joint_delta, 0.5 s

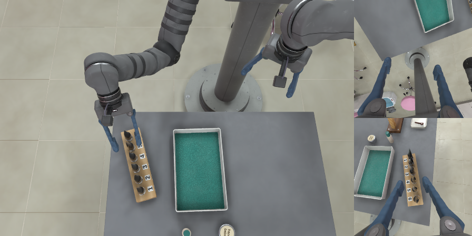R joints 31 14 29 103 147 145 85, 585 -440 139, 54 19 -82, 33 -94 0, 56. L joints 112 14 -96 105 -101 101 -149, 415 -35 276, 0 0 -100, -45 -89 0, 124. Camera 793 -268 968, -34 -2 -94, -6 100 0

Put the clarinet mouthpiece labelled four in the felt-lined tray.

R507394584438487356466500
